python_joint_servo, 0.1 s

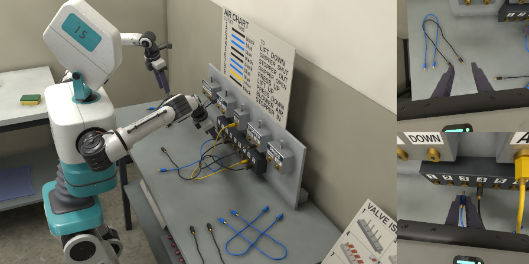R joints 108 -6 -127 68 -89 43 84, 628 81 927, 52 16 -84, 0 -98 -19, 14. L joints 138 63 -124 106 -79 84 46, 480 351 1079, 27 4 -96, 14 -99 0, 45. Torso joints 362. Base. Camera -124 -1472 2010, 34 78 -52, 92 -39 1
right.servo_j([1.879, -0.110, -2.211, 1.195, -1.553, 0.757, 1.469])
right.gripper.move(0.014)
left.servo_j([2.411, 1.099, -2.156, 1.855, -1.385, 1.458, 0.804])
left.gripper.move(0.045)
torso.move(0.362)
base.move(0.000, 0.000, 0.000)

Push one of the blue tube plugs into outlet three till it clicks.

right.servo_j([1.837, -0.096, -2.166, 1.152, -1.585, 0.785, 1.428])
right.gripper.move(0.000)
left.servo_j([2.412, 1.100, -2.156, 1.854, -1.384, 1.459, 0.803])
